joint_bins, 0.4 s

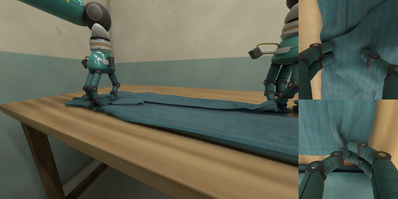R joints 119 49 -75 82 -85 92 -130, 580 -86 49, 0 -1 -100, 98 18 -1, 0, tips 0 -6 146, 12 5 147, -12 6 147. L joints 73 117 -48 134 -77 71 53, 359 362 26, -1 -1 -100, 98 18 -1, 44, tips 0 29 145, 12 -32 146, -12 -33 146. Torso joints 325. Base. Head 34 15. Camera 165 53 114, 80 55 -26, 57 -82 0

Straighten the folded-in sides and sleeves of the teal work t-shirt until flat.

128 128 128 128 128 128 128 0 128 128 128 128 128 128 128 128 128 129 129 129 129 130 129 128 36 128 119 126 128 135 126 128 137 126 128 128 128 128 128 128
